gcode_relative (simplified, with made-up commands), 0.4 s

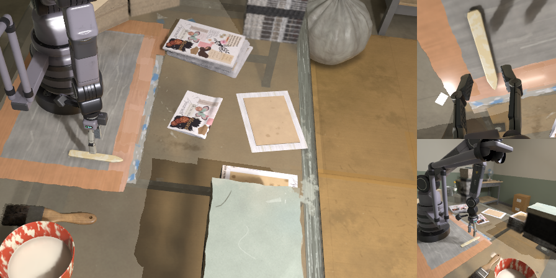R 142 -238 71, 0 1 -100, 2 100 1, 41. Camera 429 -1040 1094, 1 64 -77, 99 9 8

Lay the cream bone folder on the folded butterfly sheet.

G91 G1 X-2.9 Y-0.1 Z-45.0 A0.0 B-0.1 C-1.0 S40.6
